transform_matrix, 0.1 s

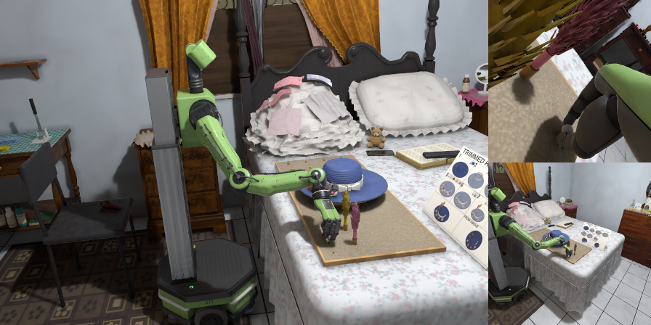R 461 -644 44, -19 -16 -97, 26 -96 11, 3, tips 15 34 124, 16 59 124, 7 45 63, -10 43 56. Base. Camera 60 -1944 872, 9 93 -36, 99 -12 -7
matrix: 0.948 0.258 -0.187 0.461 0.229 -0.959 -0.165 -0.644 -0.222 0.113 -0.968 0.044; gripper: 0.003; thumb: 0.015 0.034 0.124; index: 0.016 0.059 0.124; middle: 0.007 0.045 0.063; ring: -0.010 0.043 0.056
base: 0.000 0.000 0.000

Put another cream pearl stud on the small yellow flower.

matrix: 0.950 0.250 -0.188 0.464 0.221 -0.962 -0.163 -0.626 -0.222 0.113 -0.969 0.072; gripper: 0.000; thumb: 0.016 0.042 0.121; index: 0.017 0.053 0.122; ring: -0.010 0.042 0.056
base: 0.000 0.000 0.001
